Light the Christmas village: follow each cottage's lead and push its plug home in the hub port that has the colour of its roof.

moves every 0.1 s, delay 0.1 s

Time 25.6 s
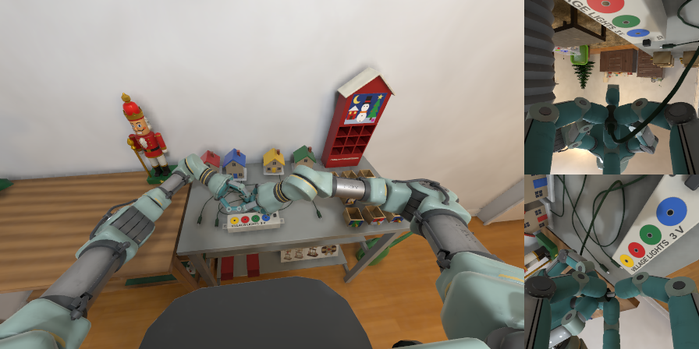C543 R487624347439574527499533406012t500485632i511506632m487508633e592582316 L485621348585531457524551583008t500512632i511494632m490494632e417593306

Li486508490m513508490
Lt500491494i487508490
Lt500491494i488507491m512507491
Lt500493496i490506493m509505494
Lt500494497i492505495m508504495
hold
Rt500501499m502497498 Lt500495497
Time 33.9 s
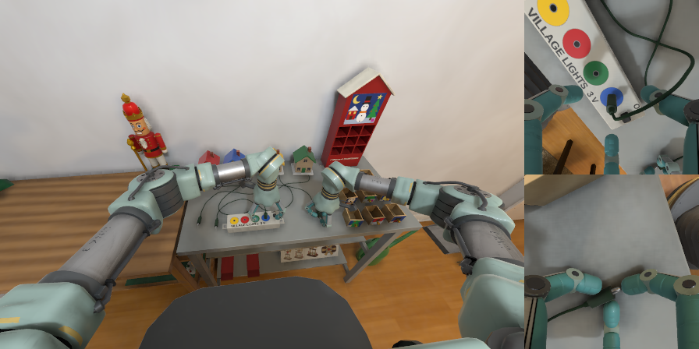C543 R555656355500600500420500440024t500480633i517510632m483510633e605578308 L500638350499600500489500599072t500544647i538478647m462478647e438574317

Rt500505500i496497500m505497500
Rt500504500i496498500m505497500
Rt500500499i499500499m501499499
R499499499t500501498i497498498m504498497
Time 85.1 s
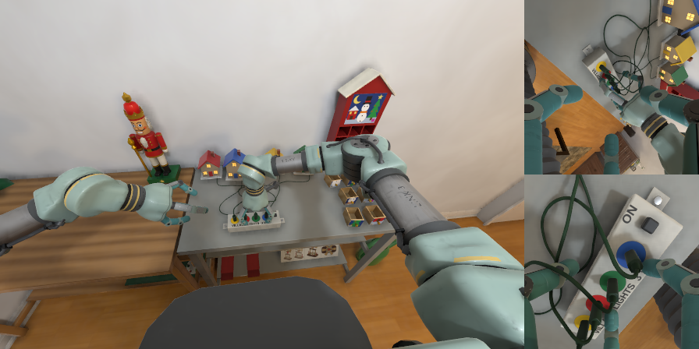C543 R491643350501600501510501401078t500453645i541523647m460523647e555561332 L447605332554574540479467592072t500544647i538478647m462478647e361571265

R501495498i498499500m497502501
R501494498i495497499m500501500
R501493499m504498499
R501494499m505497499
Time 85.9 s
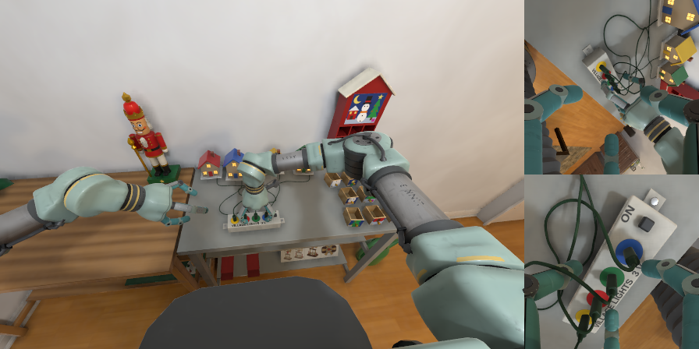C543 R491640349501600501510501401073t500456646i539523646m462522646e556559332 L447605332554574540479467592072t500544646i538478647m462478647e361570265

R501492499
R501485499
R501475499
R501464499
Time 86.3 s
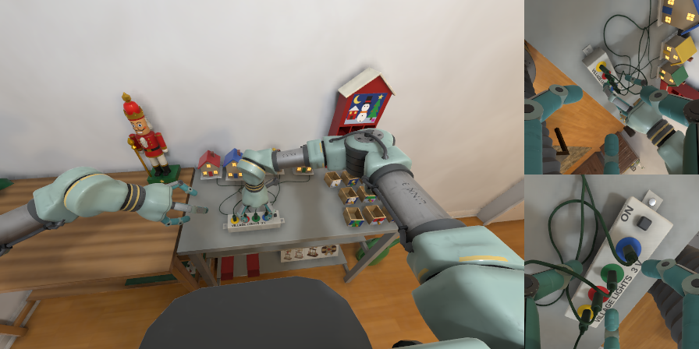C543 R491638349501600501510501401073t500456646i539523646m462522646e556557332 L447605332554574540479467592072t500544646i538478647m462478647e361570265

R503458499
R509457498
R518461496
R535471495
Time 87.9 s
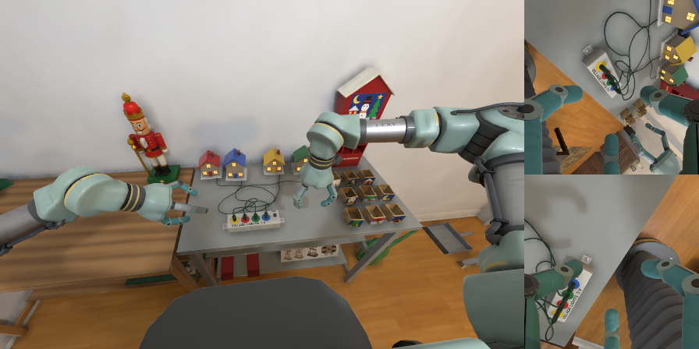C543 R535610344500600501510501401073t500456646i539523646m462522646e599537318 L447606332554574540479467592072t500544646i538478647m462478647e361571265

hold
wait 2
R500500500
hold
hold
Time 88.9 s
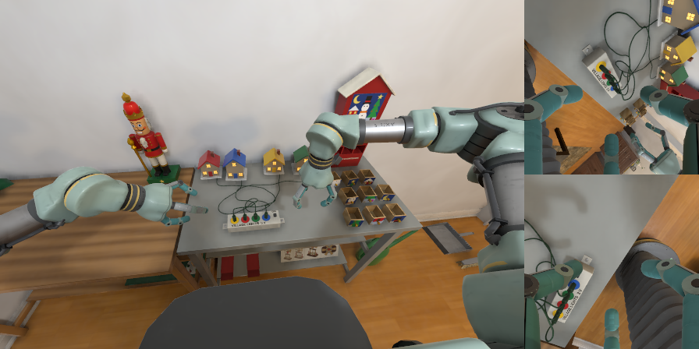C543 R535610344501600501510501401073t500456646i539523646m462522646e599537318 L447605332554574540479467592072t500544646i538478647m462478647e361570265

hold
hold
hold
hold
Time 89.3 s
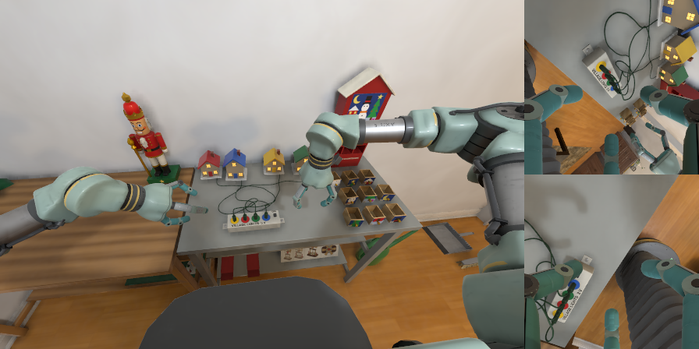C543 R535610344501600501510501401073t500456646i539523646m462522646e599537318 L447605332554574540479467592072t500544646i538478647m462478647e361571265

done
